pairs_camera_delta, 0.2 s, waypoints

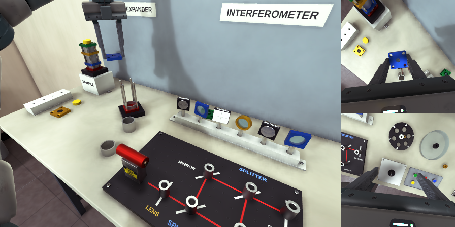R 465 98 132, 0 82 57, 92 22 -32, 128. L -217 -225 625, -2 78 62, 92 -22 31, 56. Base. Head 23 35. Camera 396, 0 -82 -57

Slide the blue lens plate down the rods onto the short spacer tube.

R: position x=+0 y=+0 z=+0 | L: position x=+36 y=+34 z=-33 rotation rx=-0.6 ry=-1.6 rz=-1.7 grip=-8 | base forward=+0 left=+0 turn_left=+0.0
